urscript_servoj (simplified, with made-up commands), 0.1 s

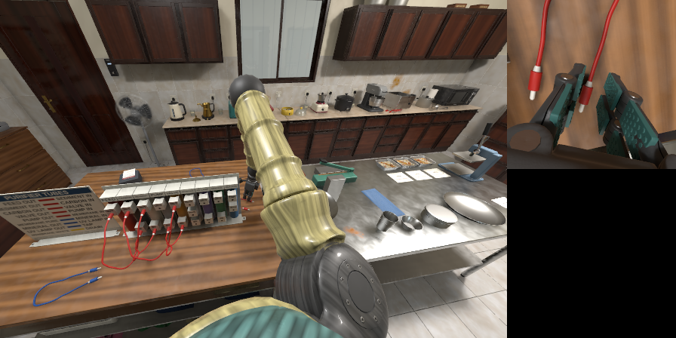R joints 120 33 -28 97 60 -22 66, 595 -679 49, 19 6 -98, 29 -96 0, 26. Torso joints 824. Base. Head -54 36. Camera 103 -72 844, 48 -65 -60, -81 -59 0
servoj([2.0961, 0.5720, -0.4816, 1.6932, 1.0408, -0.3908, 1.1514])
rq_move(195)
set_torso([0.824])
set_base([0.000, 0.000, 0.0000])
set_head([-0.9357, 0.6361])

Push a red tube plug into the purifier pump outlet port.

servoj([2.0573, 0.5897, -0.4442, 1.6700, 1.0529, -0.3687, 1.1463])
set_base([0.000, 0.000, 0.0003])
